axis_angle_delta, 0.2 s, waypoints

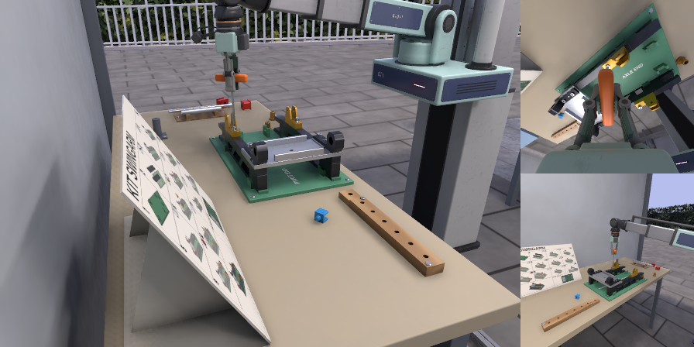R 754 125 1015, 0 1 -100, -60 -80 -1, 16. Base. Camera 1015 1127 1237, -28 -86 -43, -95 33 -3

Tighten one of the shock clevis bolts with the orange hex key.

position: 0.0 -0.1 0.0; rotation: -0.01 -0.01 1.00 34.0; gripper: 0.0
base: 0.0 0.0 0.0
